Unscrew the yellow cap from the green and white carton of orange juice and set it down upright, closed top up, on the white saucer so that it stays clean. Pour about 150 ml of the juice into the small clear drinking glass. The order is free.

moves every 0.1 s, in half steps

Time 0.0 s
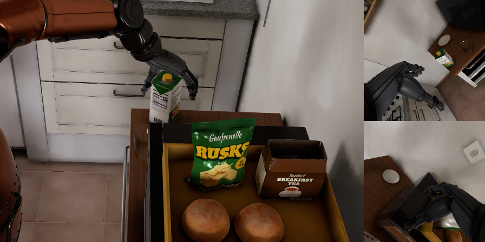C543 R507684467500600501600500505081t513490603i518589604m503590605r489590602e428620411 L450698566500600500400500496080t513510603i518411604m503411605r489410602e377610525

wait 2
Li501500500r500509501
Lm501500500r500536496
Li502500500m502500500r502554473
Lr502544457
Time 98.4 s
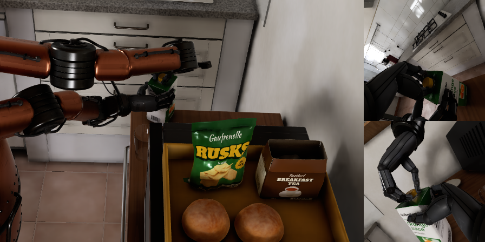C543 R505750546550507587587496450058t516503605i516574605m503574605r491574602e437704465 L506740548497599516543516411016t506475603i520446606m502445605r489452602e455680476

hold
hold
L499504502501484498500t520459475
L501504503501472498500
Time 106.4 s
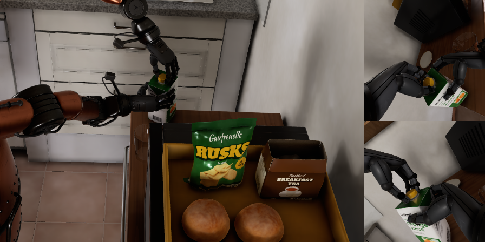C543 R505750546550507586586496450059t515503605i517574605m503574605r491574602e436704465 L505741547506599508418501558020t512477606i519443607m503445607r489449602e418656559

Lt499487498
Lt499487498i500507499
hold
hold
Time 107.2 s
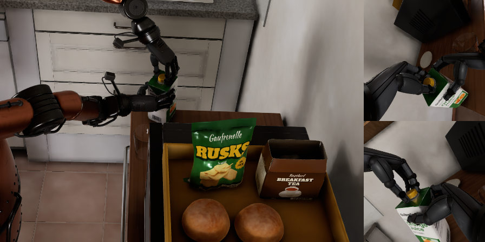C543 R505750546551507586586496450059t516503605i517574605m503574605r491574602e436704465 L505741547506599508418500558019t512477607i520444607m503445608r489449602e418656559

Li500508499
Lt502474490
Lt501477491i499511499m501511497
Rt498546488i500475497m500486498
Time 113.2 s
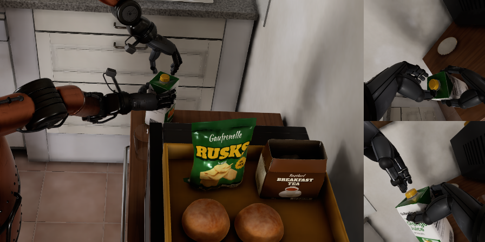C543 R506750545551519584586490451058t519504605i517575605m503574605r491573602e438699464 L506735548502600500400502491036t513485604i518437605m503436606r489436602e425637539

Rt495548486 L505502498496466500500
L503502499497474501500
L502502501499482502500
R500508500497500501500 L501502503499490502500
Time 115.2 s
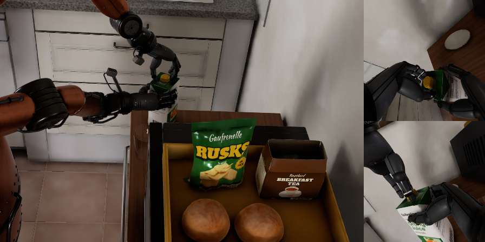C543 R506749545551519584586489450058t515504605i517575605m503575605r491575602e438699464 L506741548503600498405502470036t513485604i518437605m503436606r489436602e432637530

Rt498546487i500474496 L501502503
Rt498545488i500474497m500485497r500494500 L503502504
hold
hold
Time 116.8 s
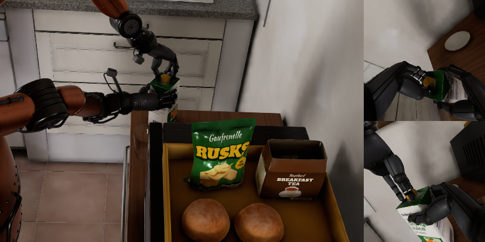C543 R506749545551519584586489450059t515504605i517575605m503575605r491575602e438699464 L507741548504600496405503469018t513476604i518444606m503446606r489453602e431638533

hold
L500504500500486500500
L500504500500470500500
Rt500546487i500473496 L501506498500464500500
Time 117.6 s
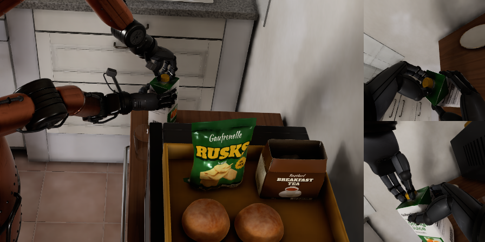C543 R506749545551519584586489451058t515504605i518575605m503575605r491575602e438699464 L507740548506600499422504438017t505474603i519445606m502445606r489453602e441637510

L500508504502466501500
L500508504502478501500t517463479
Rt501544489i499475497m500485498r499494500
L500506504500496500500
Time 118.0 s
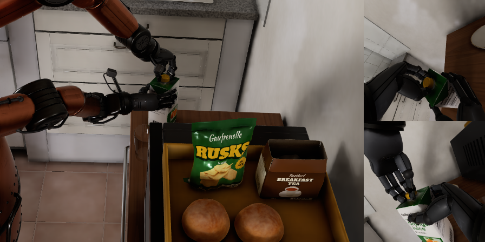C543 R506749545551519584586489451059t516504605i517575605m503575605r491575602e438699464 L507740548505600501432504427016t505474603i520446606m505445606r489453602e444640498

Lt518462478i496527487m499517492
hold
hold
Lt519462478i496527487
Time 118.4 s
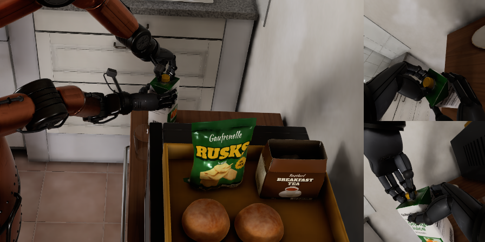C543 R506749545551519584586489451059t516504605i517575605m503575605r490575602e438699464 L507740548505600501433504426016t505474603i521446606m504446606r489453602e445641498

hold
Lt520462478
hold
hold
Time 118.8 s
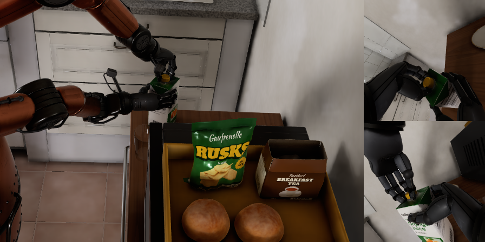C543 R506749545550519584586489451059t516504605i517575605m503575605r490575602e439699464 L507740548505600501433504426016t506474603i520445606m504446606r489453602e445640498

hold
hold
Rt502545488i500474497
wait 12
L502508501500496500500
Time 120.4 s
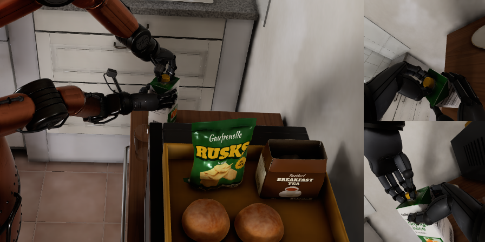C543 R506749545550519584586489451059t516504605i517575605m503575605r490575602e439699464 L507740548505600501432504426016t506475603i520445606m504446606r489453602e444640498

L502508501500492500500
L503508499500490500500
L503506499500492500500
L502506501500494500500
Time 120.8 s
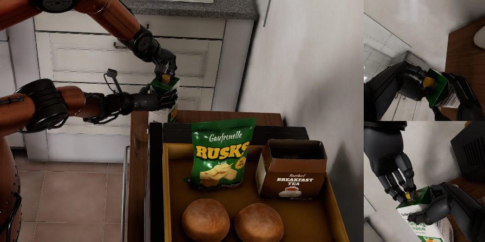C543 R506749545550519584586489451059t516504605i517576605m503575605r490575602e439699464 L507740547505600501435504424016t506474603i520446606m504446606r489453602e446642494

hold
L502506501
hold
hold
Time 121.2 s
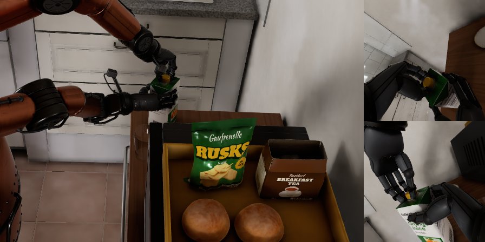C543 R506749545550519584586489451059t516504605i517576605m503575605r490575602e439699464 L507740548505600501436504423016t506475603i520446606m504446606r489453602e446642493

L502506501500494500500
L502506501500492500500
L504508500500490500500
L504506500501490498500
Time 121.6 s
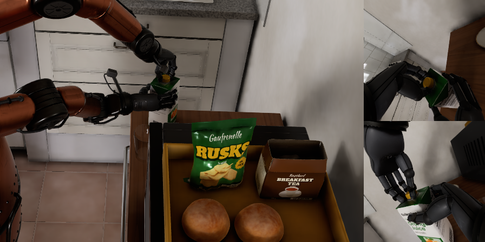C543 R507749545550519584586489451059t516504605i517576605m503575605r490575602e439699464 L508740547504600501439504421016t505474603i519446606m504446606r489453602e447644490

hold
L502506501498496499500
Lt521463479
hold
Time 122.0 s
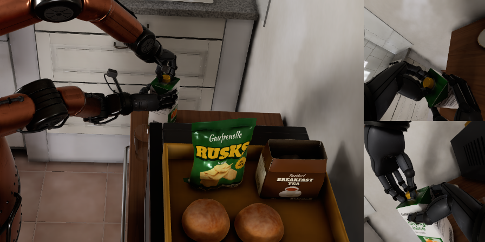C543 R507749545550519584586489451059t516504605i517576605m503575605r490575602e439699464 L508740547504600501440503420016t505474603i519446606m504446606r489453602e447645489

Lt521462477
L502506501500494500500
L502506501500492500500t521461476i497528486
L503506499501490498500
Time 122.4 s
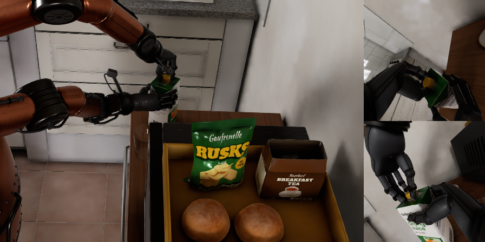C543 R507749545550519584586489451059t516504605i517576605m503575605r490575602e439699464 L508740547504600501442503419015t505474603i520446606m504446606r489453602e447646488

L503504499501490498500
hold
hold
hold
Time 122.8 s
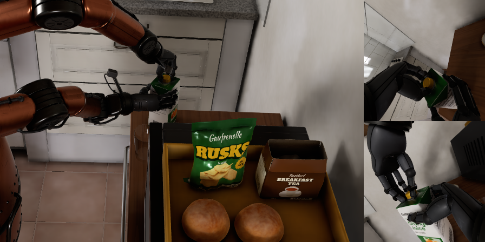C543 R507750545550519584586489451059t516504605i517576605m503575605r490575602e439699464 L508740547504600502444504417015t504474603i520447606m504446606r489453602e448647485

hold
hold
hold
hold
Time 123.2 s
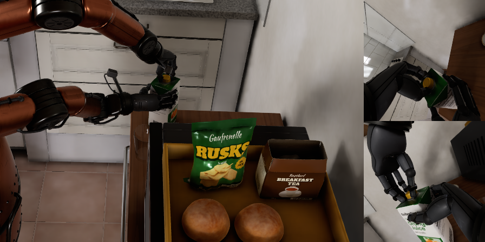C543 R507750545550519584586489451059t516504605i517576605m503575605r490575602e439699464 L508740547504600502444504417015t504474603i520447606m504446606r489453602e448647485

hold
L503504499500494500500
L504504500500492500500
L504504500500490500500
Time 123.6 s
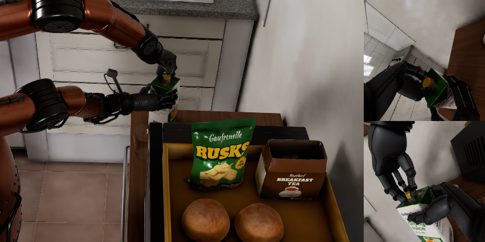C543 R507750545550519584586489451059t516504605i517576605m503575605r490575602e439699464 L508740547504600502446504416015t504474603i520447606m504446606r489453602e448648484

Ri499473496m500484497r501493500 L503504499500490500500
hold
hold
L502504501
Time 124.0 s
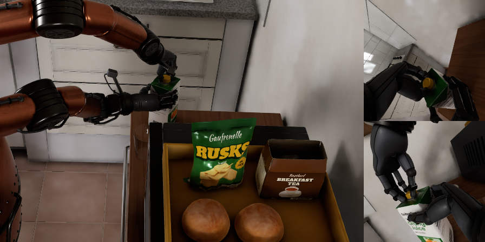C543 R507750545550519584586489451059t517505605i517576605m502575605r491575602e439699464 L508740547504600502449504414015t503474602i520447605m504446606r489453602e449650481

hold
hold
hold
L499504502
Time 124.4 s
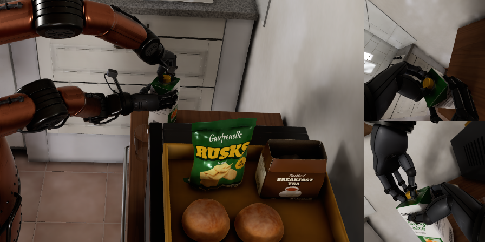C543 R507750545550519584586489451059t517505605i516576605m502575605r491575602e439699464 L508740547504600502449504414015t503474602i520447605m504446606r489453602e449650481

L498504504
L498504504
hold
hold
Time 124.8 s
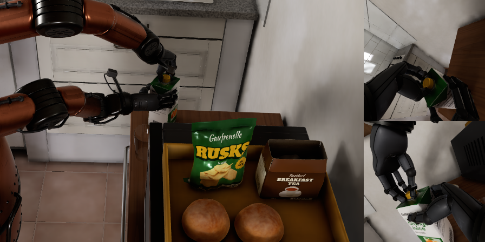C543 R507749545550519584586489451059t516504605i517576605m502575605r491575602e439699464 L508740548504600502449504414015t503474602i520447605m504446606r489453602e449650482

L496504503
hold
L495504504
Rt501544489i500474497r500494500
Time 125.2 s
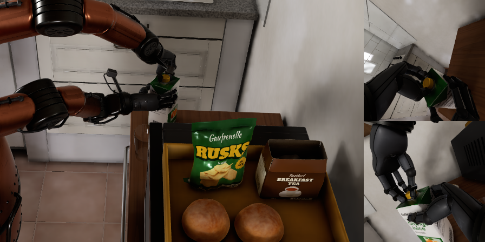C543 R506749545550519584586488451058t516504605i517575605m503575605r491575602e439699464 L508740548504600502448504414015t503474603i520447605m504446606r489453602e449650482

hold
hold
L495504504
hold
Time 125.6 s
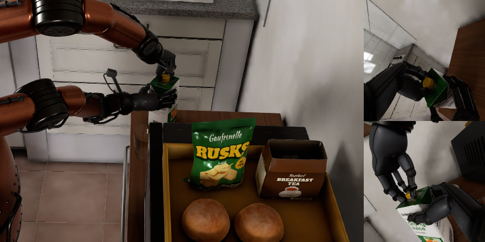C543 R506749545550519584587488451059t516504605i517575605m503575605r491575602e439699464 L507740548504600502449504414015t503474603i520447605m505446606r489453602e448649482

Rt501546487i499473496 L495504504
Rt502547486 L495504506
hold
hold
